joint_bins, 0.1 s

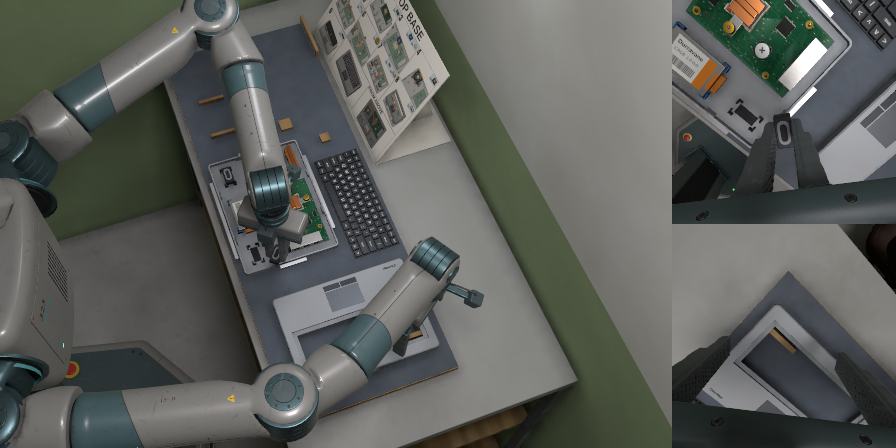R joints 90 5 -92 49 -89 89 -95, 770 -35 969, 0 0 -100, -65 -76 0, 128. L joints 103 37 -115 121 90 -70 -33, 510 163 927, 1 0 -100, 90 -43 0, 19. Torso joints 721. Base. Camera 525 -632 2510, 6 47 -88, 99 -11 1

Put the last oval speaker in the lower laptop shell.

128 128 128 128 128 128 128 255 127 132 128 134 125 127 156 0 129 128 128 128
